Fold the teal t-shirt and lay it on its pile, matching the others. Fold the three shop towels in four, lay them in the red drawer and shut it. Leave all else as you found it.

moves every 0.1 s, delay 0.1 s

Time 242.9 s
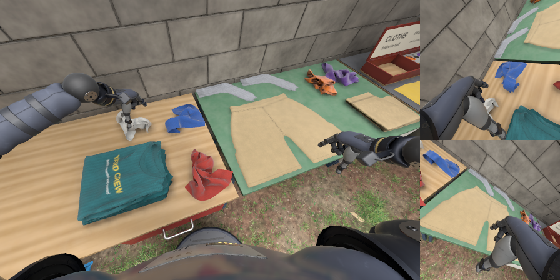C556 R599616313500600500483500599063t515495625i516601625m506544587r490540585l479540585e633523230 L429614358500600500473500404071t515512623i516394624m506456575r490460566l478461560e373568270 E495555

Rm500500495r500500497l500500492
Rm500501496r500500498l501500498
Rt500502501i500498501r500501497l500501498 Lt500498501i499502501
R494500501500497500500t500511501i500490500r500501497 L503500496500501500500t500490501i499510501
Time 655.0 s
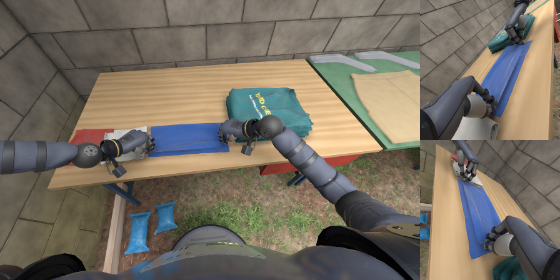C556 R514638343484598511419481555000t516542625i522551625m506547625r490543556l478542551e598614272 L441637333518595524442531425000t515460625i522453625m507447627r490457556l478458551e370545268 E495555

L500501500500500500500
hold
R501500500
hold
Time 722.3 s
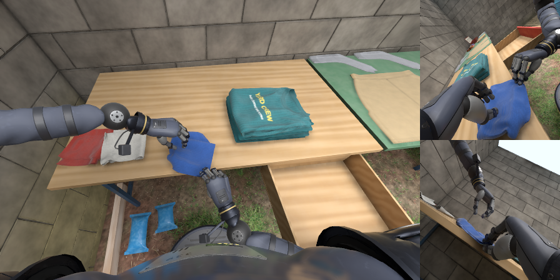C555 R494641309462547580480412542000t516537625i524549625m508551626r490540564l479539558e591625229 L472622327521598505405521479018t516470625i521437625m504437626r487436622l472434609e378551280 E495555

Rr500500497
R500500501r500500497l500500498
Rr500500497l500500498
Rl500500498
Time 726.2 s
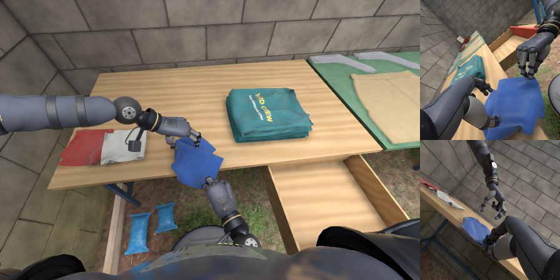C555 R497637296468569565470428562000t515537625i523548625m506549626r490543556l478542551e590620211 L479620326513599502402513486052t515485625i523417626m506418625r490460566l479461560e385546288 E495555

R501496501505500502500 L515497498500505504500t500498500i500505500m500504500
R501496501505500502500 L515498498500504504500t500498499
R500496501504500502500 L515499498499504505500t501490498i500504499m500506499r500499498l500499498
R500496501504500502500e501499501 L515500497500505505500t500498500i500503500m500501500r500499500l500500499e521489514
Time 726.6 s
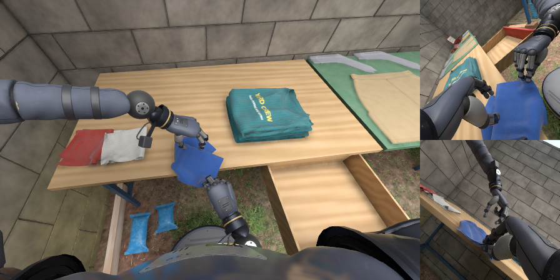C555 R497635297466563570473422557000t515537625i523548625m506549626r490543556l478542551e591620211 L485619325506600501400506493040t515481625i523425626m506426625r490460566l479461560e392542294 E495555

R501496502504500502500 L515500497500505506500t500501500i500501500r500500501
R501496501503500502500 L515500498500505506500t500504501l500500501
R501496501503500502500 L515501498501505506500
R501496502504500502500 L515502497501505506500
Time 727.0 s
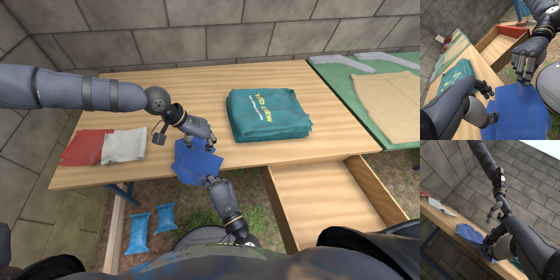C555 R497633298465558573475419553000t515537625i523548625m506548626r490543556l478542551e592620213 L491619324497600500400497501036t515479624i523428626m506427625r490460566l478461559e401538300 E495555

R501496502504500501500 L516502497501505507500
R501496502504500501500 L516503498500505507500
R501496502503500502500 L516504498500506506500
R500496502503500502500 L515504497501505506500
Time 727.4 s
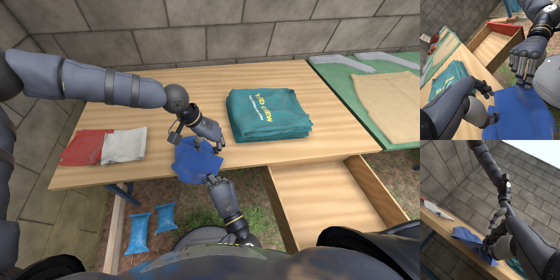C555 R497631299463553577477415548000t515537625i523548625m506548626r490543556l478542551e593620215 L498620323487599502401487509037t515480625i523427626m506427625r490460567l478461560e412536305 E495555

R500496502504500502500 L513504498501504506500e525494507
R501496501 L512504498500504505500e521495505
R501497501502500501500 L510503498500503503500
L506502499500503502500
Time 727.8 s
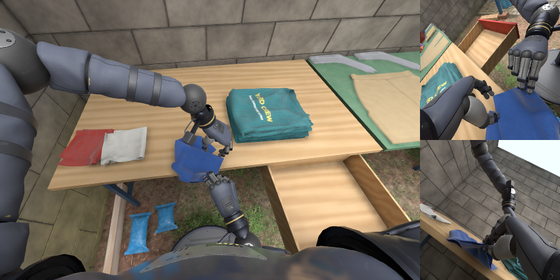C555 R498629300462548579479413544000t515537625i523548625m506548626r490543556l478542551e594620217 L504622322479598504404478516037t515480625i523427626m506427625r490460567l478461560e423534308 E495555

R499499501501500500500 L503501500
hold
R500500500
hold
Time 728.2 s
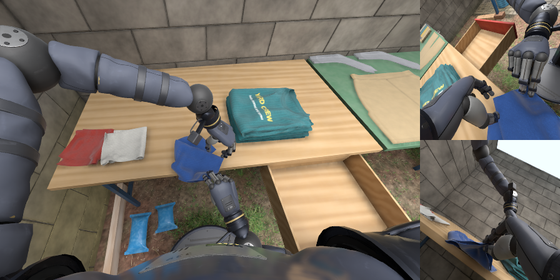C555 R498628300462547580480412542000t515537625i523548625m506548626r490543556l478542551e594620218 L505622321477597504404477518037t515480625i523427626m506427625r490460567l478461560e426535309 E495555

Lt500501500i500498500m500499500
R500501498499500500500 L502501499501500501500
R500503496498499499500 L504502498501501501500m500499500
R500505494496499498500 L507502496500502501500
R500506492494499497500 L509504494500503501500
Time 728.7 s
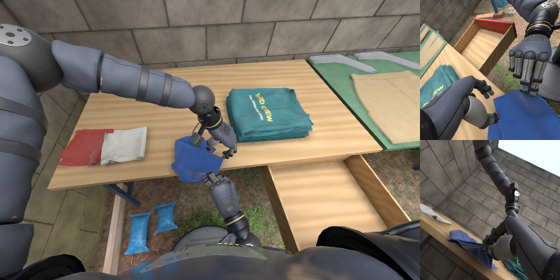C555 R498629299462549578478413544000t515537625i523548625m506548626r490543556l478542551e595620218 L507623321476597505405475519039t515480625i523425626m506426625r490460567l478461560e427534309 E495555

R499507492494498497500 L510505493500504500500
R499507491495498497500 L509505494500503500500
R499507491494498497500 L509505494500503501500
R500507492494498497500 L508506493500503501500
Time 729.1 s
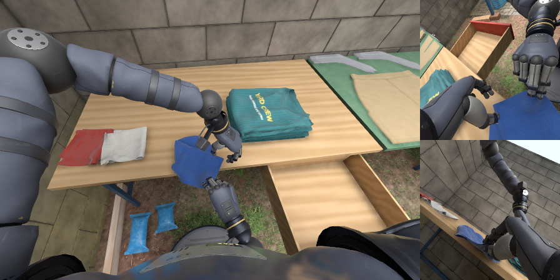C555 R497633295462558573473418551000t515537625i523548625m506548626r490543556l478542551e595618213 L511625318475597506406475524040t515480625i523425626m506426625r490460567l478461560e431536310 E495555

R500508492494499497500 L508506493501503501500
R500508492494499497500 L507507493501503501500
R500507493495498497500 L506507493500503500500e504510502
R499506494496498498500 L505506493500503500500e501513502
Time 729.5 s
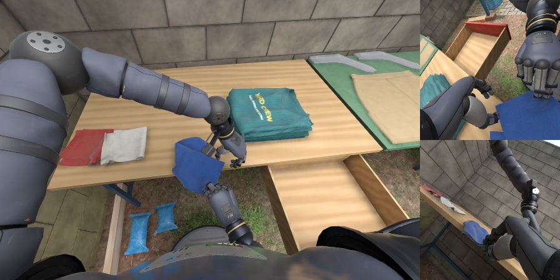C555 R497637291464566566469425558000t515537625i523548625m506548626r490543556l478542551e595617209 L514628315474596508408473528040t515480625i523425626m506426625r490460567l478461560e436537311 E495555

R499505495497499498500 L503504496
R500503496498500499500 L502503497500501500500
L501502498500501500500
R500501500499500500500
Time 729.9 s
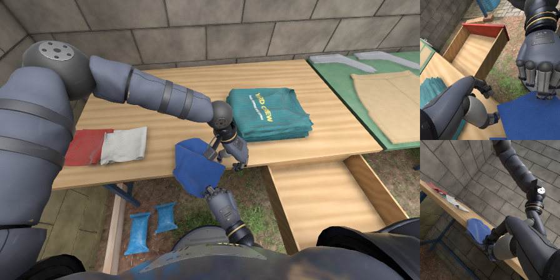C555 R497638289464569563466428560000t515537625i523548625m506548626r490543556l478542551e595616208 L516630313474596509409473530040t515480625i523425626m506426625r490460567l478461560e437541312 E495555

hold
hold
hold
R500498500 L498501498500499502500t500503500i500497500m500497500
R500497500501500500500 L497502496501499503500
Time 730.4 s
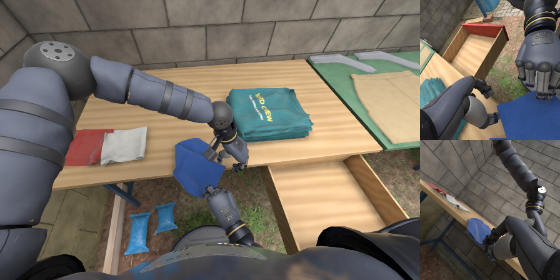C555 R497639289464569562466428561000t515537625i523548625m506548626r490543556l478542551e595616208 L516630313474596509409473531040t515480625i523425626m506426625r490460567l478461560e437541312 E495555

R501497500 L496504493501498504500
R501497500501500501500 L495506492502497505500e504499500
R500496501501500501500 L494508493502497506500e504504501
R500495501502500501500 L494508494501497506500e505504501
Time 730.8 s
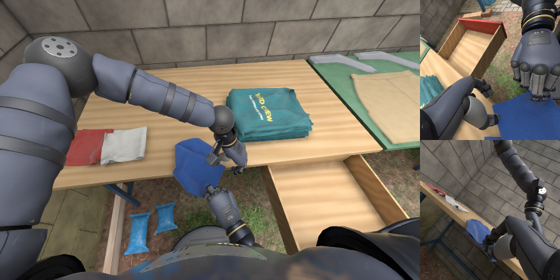C555 R498637289464568563467427560000t515537625i523548625m506548626r490543556l478542551e595616208 L513632311468594510410467527045t515483625i523423626m506423625r490460567l478461560e439539312 E495555

R500496500 L494508496501498505500e504504501
R500497500501500500500 L495509497502498505500e505507501
R500496500501500501500 L496510498502499506500e506508501
R500495500502500501500 L496510498501500506500e505510501
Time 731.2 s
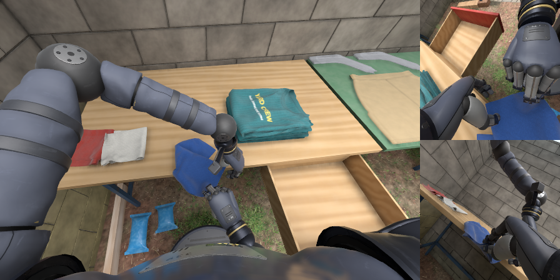C555 R498636290463567565467426558000t515537625i523548625m506548626r490543556l478542551e595616208 L511636309460591510412459523045t515483625i523422626m506423625r490460567l478461560e441542312 E495555

R500496500 L496509499501500504500e503509501
R500497500501500501500e500500498 L497509500501500503500e503509501
R500498500501500501500 L498508500501500503500e503509500
R500498500e500502499 L499505499501500502500e501510500
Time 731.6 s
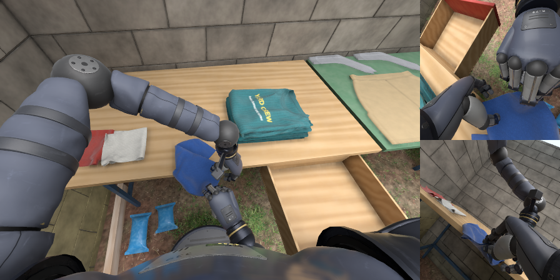C555 R498635290462565566468424557000t515537625i523548625m506548626r490543556l478542551e596616208 L509640308454588512415452522045t515483625i523422626m506423625r490460567l478461560e442547312 E495555

Le500504500
Re501497502
Le499502500
hold
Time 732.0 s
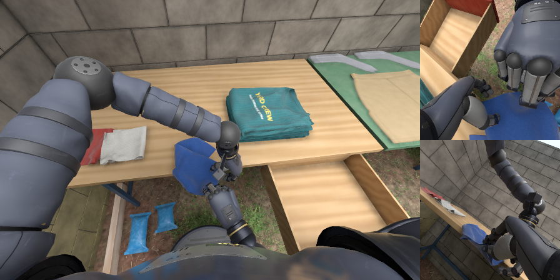C555 R498633290462564566469423556000t515537625i523548625m506548626r490543556l478542551e596615208 L508640308452587513416451522045t515483625i523422626m506423625r490460567l478461560e443548313 E495555

hold
hold
hold
L500502500500500502500
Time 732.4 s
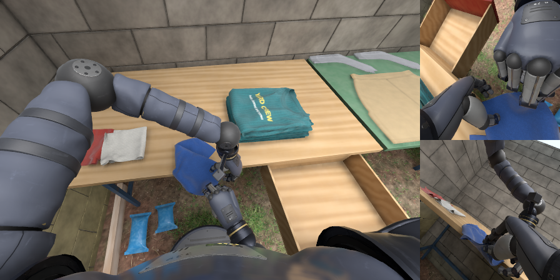C555 R498633290462564566469423556000t515537625i523548625m506548626r490543556l478542551e596615208 L508641308452587513416451522045t515483625i523422626m506423625r490460567l478461560e442549313 E495555

L500505499501500504500e505507501
L499505499501500504500e502511500
L497503500501500503500e498508500
L492501501e494503500
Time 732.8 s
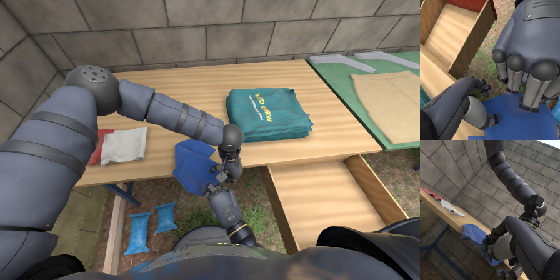C555 R497633290462564566469423556000t515537625i523548625m506548626r490543556l478542551e596615208 L508643308448584513418446521045t515483625i523422626m506423625r490460567l478461560e444552313 E495555

L489500501
L489500502
L489500502
L491499502500500499500
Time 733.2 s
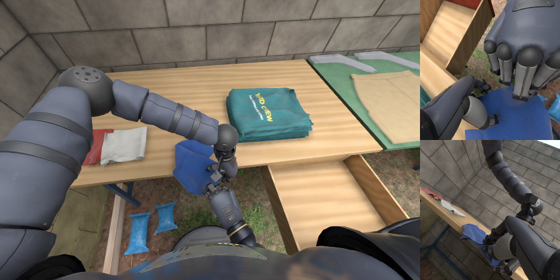C555 R498633290462564566469423556000t515537625i523548625m506548626r490543556l478542551e596615208 L504643309447584514419446521045t515483625i523422626m506423625r490460567l478461560e441552313 E495555

L493498502499500498500
L495495502499500497500
L496491502499500496500
L497489503499500495500
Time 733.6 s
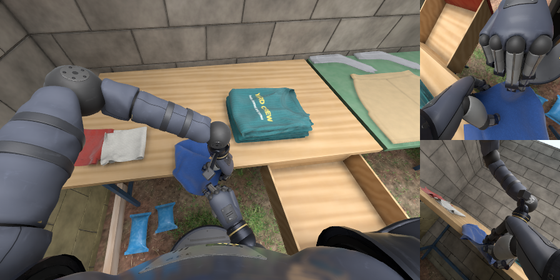C555 R498633290462564566469423556000t515537625i523548625m506548626r490543556l478542551e596615208 L501641310451586513417449521045t515483625i523422626m506423625r490460567l478461560e435551312 E495555

L498490503499500494500
L499491503498500493500
L499492505497500493500
L499494505497500492500
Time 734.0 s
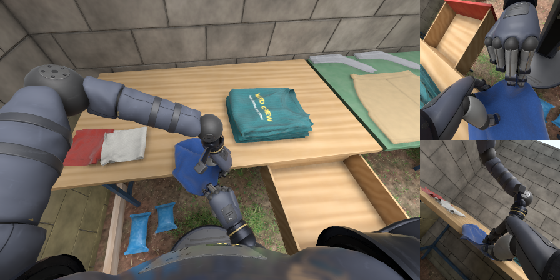C555 R498633290462564566469423556000t515537625i523548625m506548626r490543556l478542551e596615208 L500637311459591511412458523045t515483625i523422626m506423625r490460567l478461560e428550311 E495555

L499496505498500492500
L500497505499500493500
L500497504499500494500
L500499503499500495500
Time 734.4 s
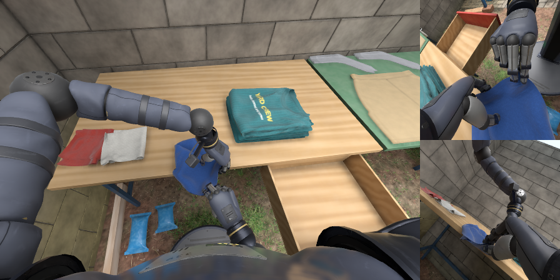C555 R498633290462564566469423556000t515537625i523548625m506548626r490543556l478542551e596615208 L501635313470595508408468524045t515483625i523422626m506423625r490460567l478461560e421552310 E495555

L500500502499500497500
hold
L501499501
hold
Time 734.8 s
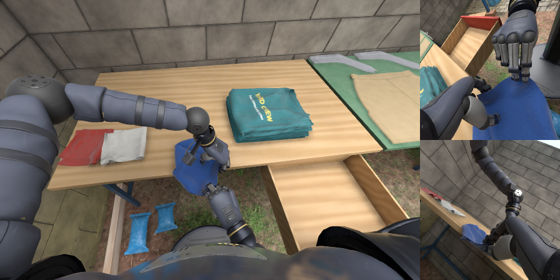C555 R498633290462564566469423556000t515537625i523548625m506548626r490543556l478542551e596615208 L501635314473596507407472524045t515483625i523422626m506423625r490460567l478461560e419554309 E495555

L500500500
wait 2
Lt500494500i500505500m500505500
L501500500
L503501499t500494500i500506500m500505500
